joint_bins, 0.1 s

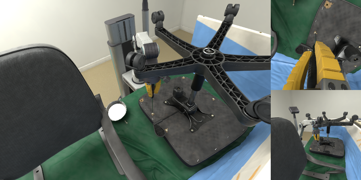R joints 25 24 55 94 121, 470 -191 996, 12 -6 -99, -55 82 -11, 16. Torso joints 262. Camera 837 -494 1549, -59 33 -74, 56 82 -9

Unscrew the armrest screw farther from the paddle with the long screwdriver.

128 128 129 126 128 11 128
